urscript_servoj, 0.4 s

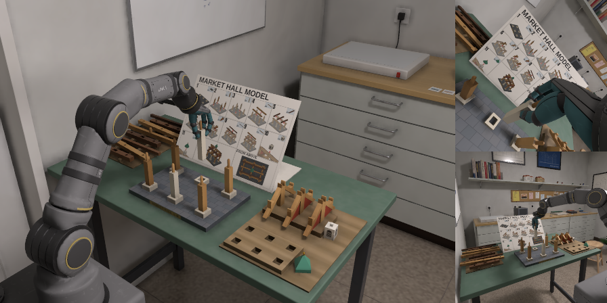R joints -6 30 11 72 -20 43 25, 623 123 198, 0 0 -100, 100 0 0, 14, tips 13 27 104, 18 53 106, 3 53 105. Torso joints 507. Base. Camera -295 -701 803, 69 54 -48, 62 -79 0
servoj([-0.1124, 0.5289, 0.1835, 1.2580, -0.3556, 0.7588, 0.4283])
rq_move(212)
set_thumb([0.013, 0.027, 0.104])
set_index([0.018, 0.053, 0.106])
set_middle([0.003, 0.053, 0.105])
set_torso([0.507])
set_base([0.000, 0.000, 0.0000])

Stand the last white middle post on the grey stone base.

servoj([-0.1523, 0.5863, 0.1344, 1.3749, -0.4090, 0.5857, 0.5162])
rq_move(255)
set_thumb([0.014, 0.037, 0.101])
set_index([0.017, 0.046, 0.104])
set_middle([0.003, 0.050, 0.103])
set_base([0.000, 0.000, 0.0007])
